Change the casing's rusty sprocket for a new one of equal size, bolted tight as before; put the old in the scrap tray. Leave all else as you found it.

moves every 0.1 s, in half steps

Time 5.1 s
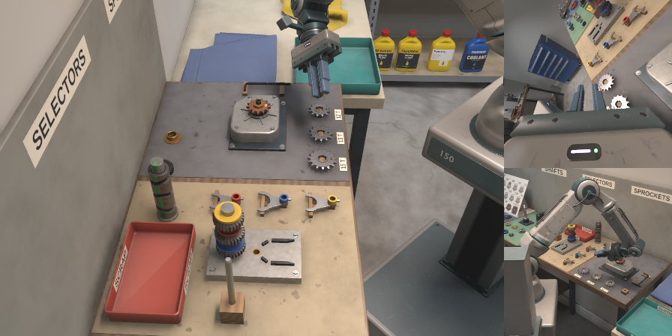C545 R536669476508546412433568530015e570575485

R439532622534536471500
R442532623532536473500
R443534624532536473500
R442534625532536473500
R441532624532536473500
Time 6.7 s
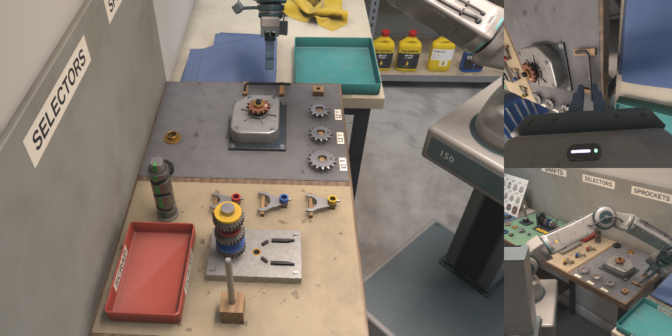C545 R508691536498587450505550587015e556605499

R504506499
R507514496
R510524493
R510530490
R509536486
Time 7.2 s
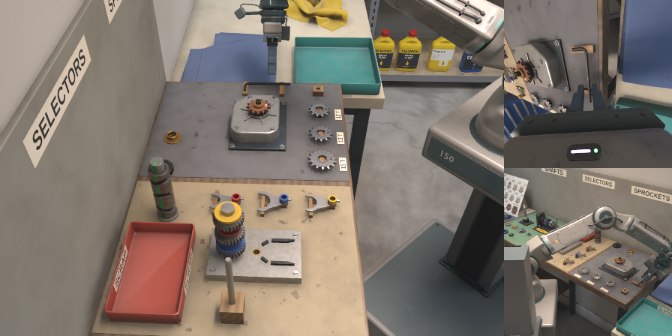C545 R510695535498587450504550587015e556606498

R503534483
R501528483
R499518487
R499510493
hold
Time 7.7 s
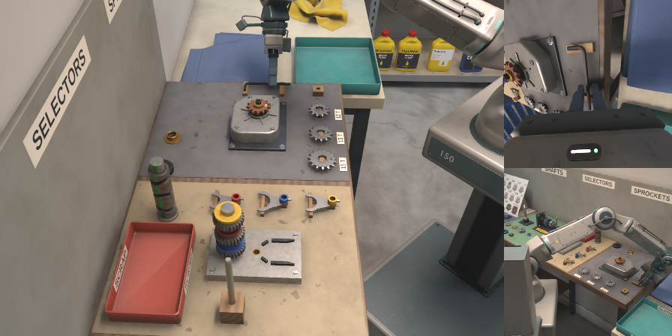C545 R511701531498587450504550587015e555607497

hold
R499504499500502500486
hold
hold
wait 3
R500494500501498501500
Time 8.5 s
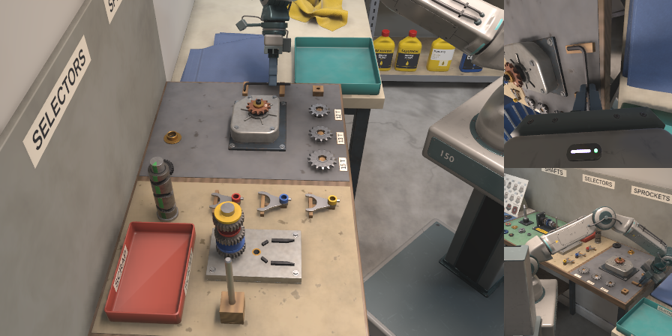C545 R510701531497587450505550587005e555607497

R499484501503496503500
R497462506510486507500
R495446510517478512500
R491438514525466518500
R488442514529460522500
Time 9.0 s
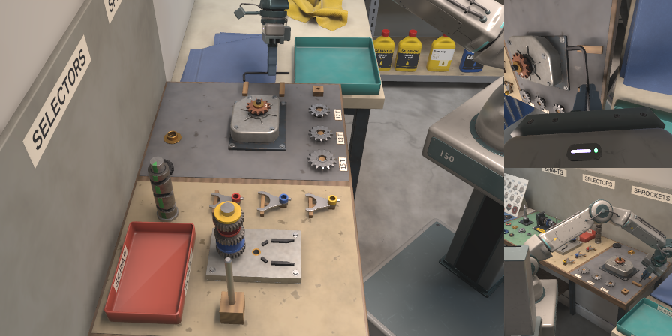C545 R509692533497591459488540591005e556599493

R487448509530456526500
R486456502530456529500
R485462495529456531500
R483466491527456532500
R484472485526456533500
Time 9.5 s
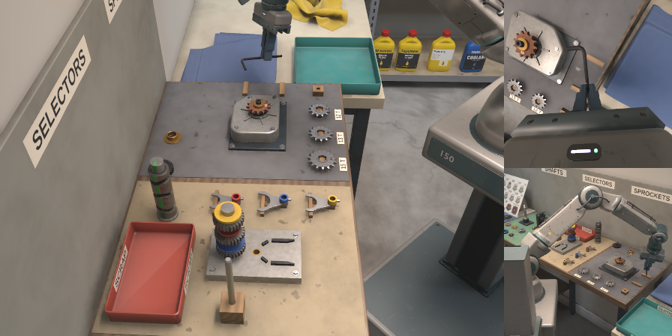C545 R506682534486597479451512586005e562583483

R484478480524456535500
R483482473524456535500
R483482470523456533500
R483484467521456535500
R481488465520456536500
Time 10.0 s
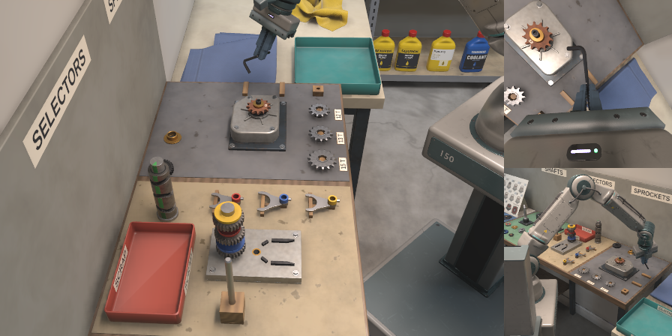C545 R501677527462592489422474557005e573571481

R481490463521456538500
R483490461523456536500
R483490461520456536500
R484488463519456537500
R483488464517456539500
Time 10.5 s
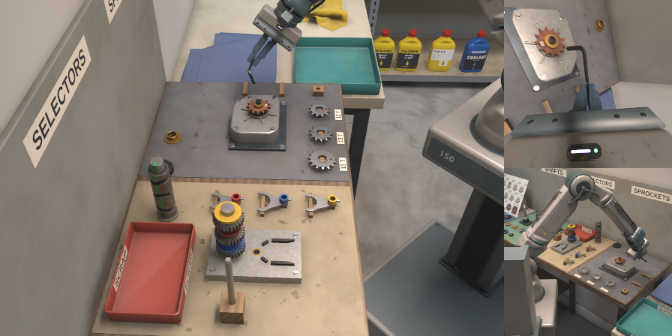C545 R496674517439578486421441519005e583566489

R483486464517454539500
R483488467516454540500
R484492471513456540500
R488496476510460537500
R489498480507464531500
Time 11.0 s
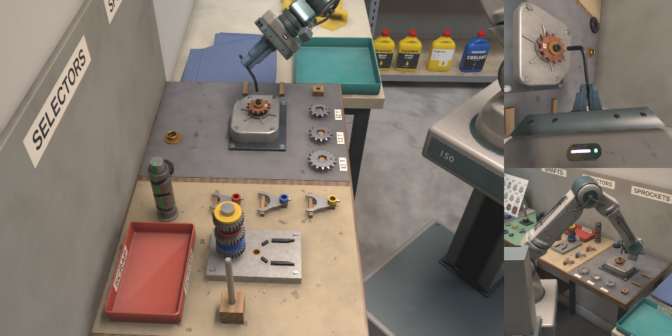C545 R492672509424557468445418485005e586571500

R493502487504476521500
R496506493502486511500
hold
hold
hold
R503504500
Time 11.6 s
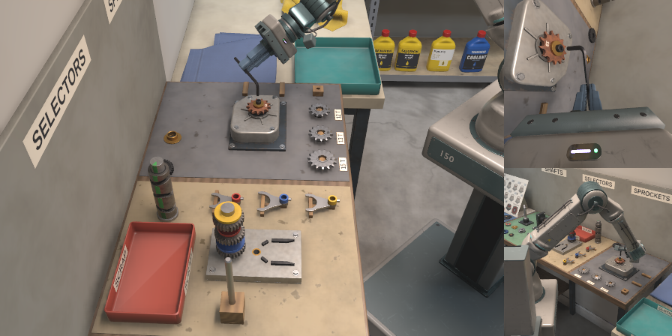C545 R491673508423550460456413477005e584574504

R503508500500502500500
R503512500499504499500
R503512500
R503512500500502500500
R503510500
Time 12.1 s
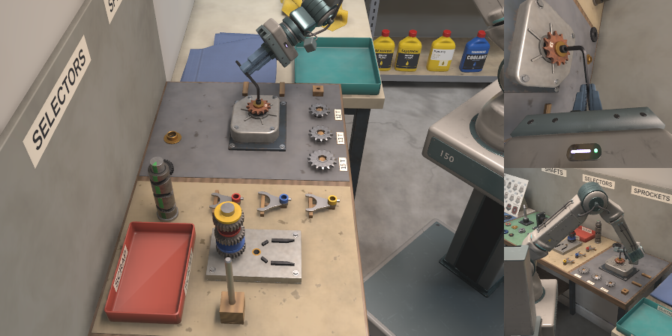C545 R492675508423550461455414478005e584575505

R501508499
R501506499
R500506500
hold
R500504500
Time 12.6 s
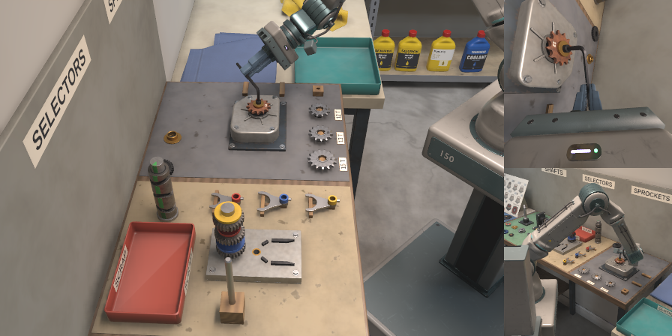C545 R492677508422550462455413478005e583576505

hold
hold
hold
R496500496500492500500
R490500493500480500500
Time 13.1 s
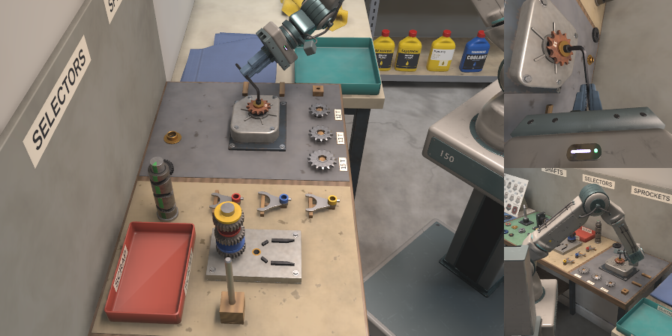C545 R492677507423550461455414477005e583577506

R483500488500470500500
R482500484500464500500
R482500481500460500500
R481500480500460500500
R482500478501460501500
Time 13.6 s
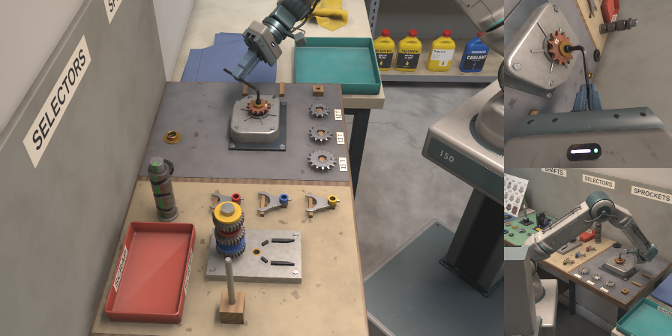C545 R487677504442551437465414464005e576585507

R485500475501462501500
R487500474500462503500
R488500473499462501500
R490500471500460500500
R491500473500462500500
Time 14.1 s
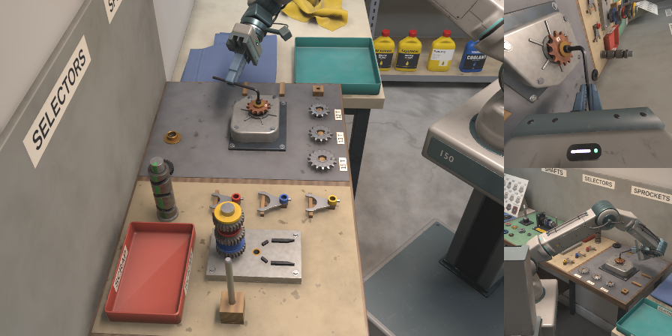C545 R484677498467551421480414453005e567596507

R495500474499466501500
R498500480499476501500
R502500493499494501500
R504500504500512500500
R504500507499514501500
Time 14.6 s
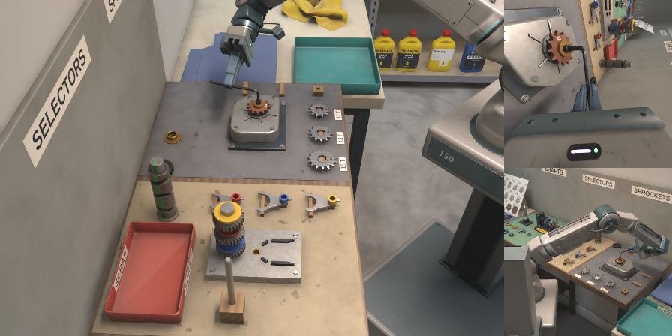C545 R483677496473551418484414452005e563602507

R503498503
R501498499
R501496499
R501492499500502500500
R501488499
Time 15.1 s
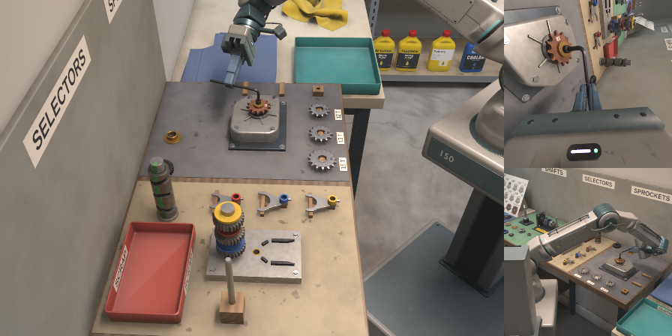C545 R483676496472551418484414452005e564600507

R501484499
R501486499
hold
R499496501
hold
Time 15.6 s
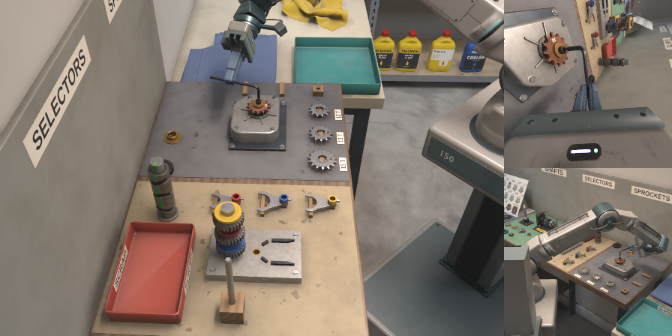C545 R483674496472550418484414452005e565599507

hold
hold
R500496500501502499500
R501492504502508496500
R501490513506520489500
R502492523511532482500
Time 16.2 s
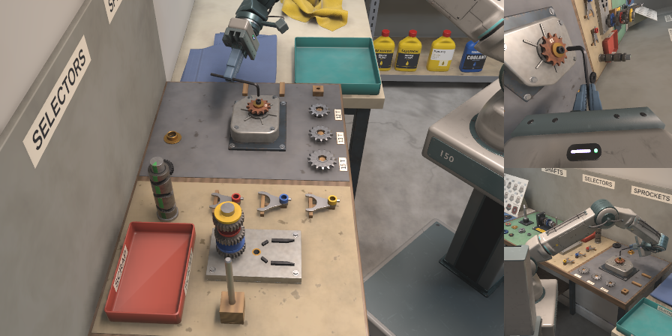C545 R483673498467554422475416452005e566596506

R503494530514542476500
R506500533515548472500
R507504540512550469500
R508506544508550468500
R510508546507548466500
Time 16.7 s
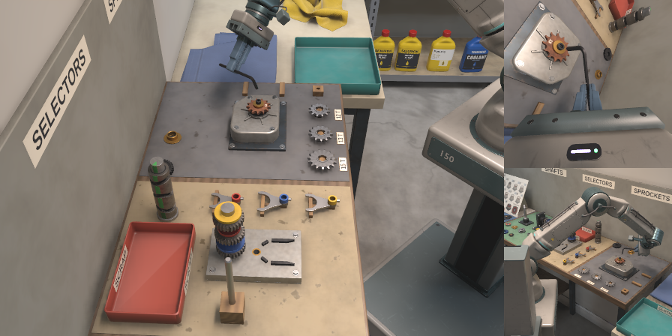C545 R485673506456569443441430461005e570583498

R513508546507548466500
R514506544505548468500
R518506546504550469500
R520506547501550469500
R520506547500550467500
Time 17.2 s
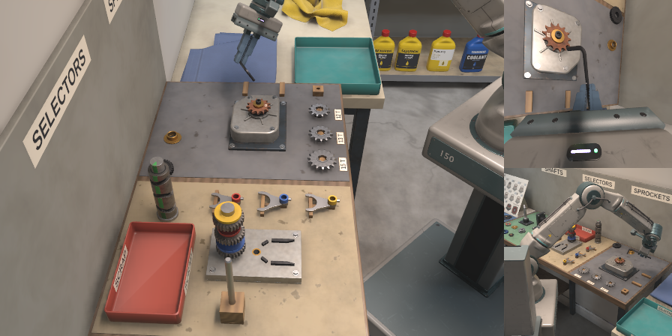C545 R490675519459584466411454495005e570579491

R521506546497550467500
R523506545497550467500
R525508542495550469500
R527510538494550467500
R526512533493550469500
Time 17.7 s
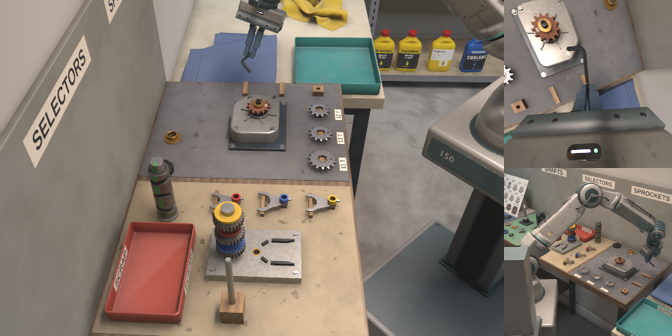C545 R496677530472593477409481536005e566581486

R524512532491550470500
R526512528491550470500
R526512525490550469500
R526516516488550470500
R525520509485550470500
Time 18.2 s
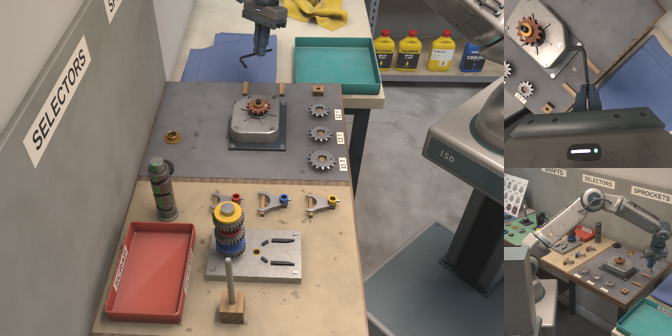C545 R502681536488597478431508572005e560587486

R525524507484550471500
R524524502483550473500
R523526498481548474500
R520528492478548474500
R520536487477550475500
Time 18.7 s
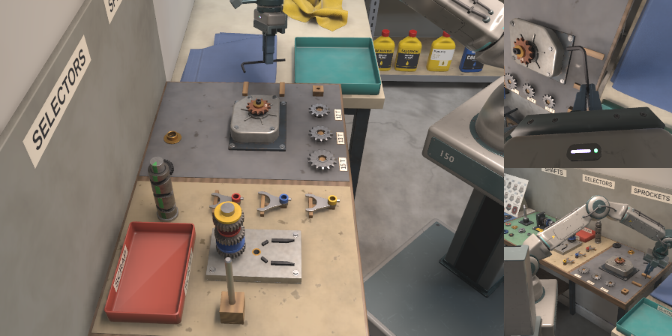C545 R507686536498594466468531589005e556597490

R516542482477548478500
R513544479478544482500
R511542482481536485500
R507534490489522491500
R503524494494510497500
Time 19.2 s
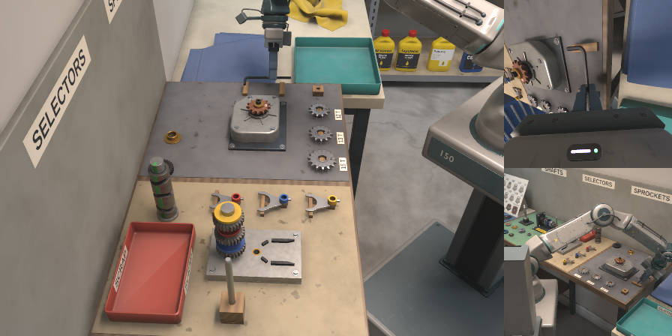C545 R511697532497587452505548587005e555604495

hold
hold
hold
R500502500
R500506500
R500512500
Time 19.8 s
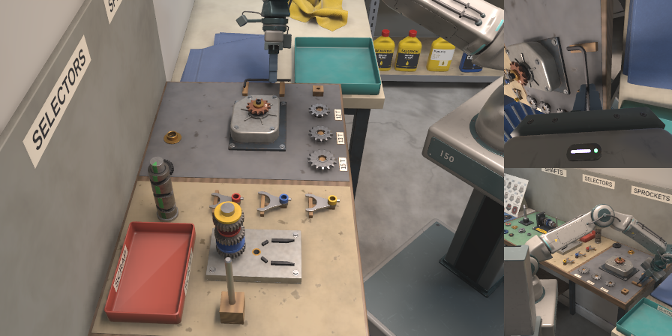C545 R511699531497587451505549587005e554605495

R500514500
R500512500
R500508500
hold
R501502499
